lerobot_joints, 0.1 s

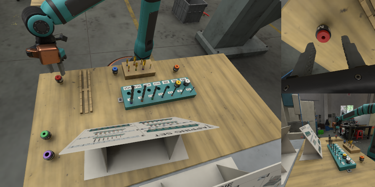R joints 79 -7 112 6 68 -41, 188 -530 91, 12 -9 -99, 64 77 1, 47. Camera 751 -438 627, -46 33 -83, 45 89 11
{"j1.pos": 79.0, "j2.pos": -6.6, "j3.pos": 112.1, "j4.pos": 6.4, "j5.pos": 68.0, "j6.pos": -41.0, "grip.pos": 42}

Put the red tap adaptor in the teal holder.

{"j1.pos": 79.5, "j2.pos": -5.6, "j3.pos": 112.8, "j4.pos": 6.2, "j5.pos": 66.1, "j6.pos": -41.6, "grip.pos": 42}
